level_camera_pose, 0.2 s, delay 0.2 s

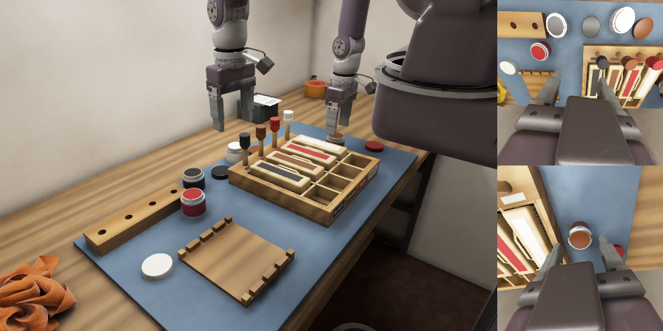R 252 381 879, 0 100 0, 64 0 77, 70. L -39 276 678, 0 100 0, 76 0 65, 70. Base. Camera 1276, -1 50 87, 100 2 0
R563595470500600500564500577070 L490569420500600500576500565070 B500500500

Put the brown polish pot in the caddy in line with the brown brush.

L473577412500600500587500549070
